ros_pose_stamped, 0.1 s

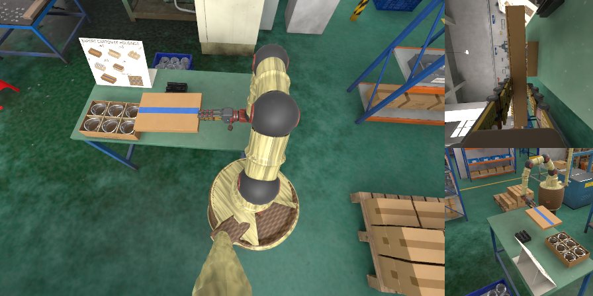R 525 -104 182, 66 74 -12, -6 -10 -99, 33. Base. Camera 23 150 1021, 30 -24 -92, -62 -78 0
pose: {position: {x: 0.5251, y: -0.1039, z: 0.1819}, orientation: {x: -0.701, y: 0.258, z: -0.246, w: 0.618}}
gripper: {position: 0.0327}
base: {forward: 0.0000, left: 0.0000, turn_left: 0.000}

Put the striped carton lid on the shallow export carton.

pose: {position: {x: 0.5653, y: -0.0588, z: 0.1822}, orientation: {x: -0.702, y: 0.255, z: -0.249, w: 0.617}}
gripper: {position: 0.0003}
base: {forward: -0.0002, left: -0.0001, turn_left: 0.000}
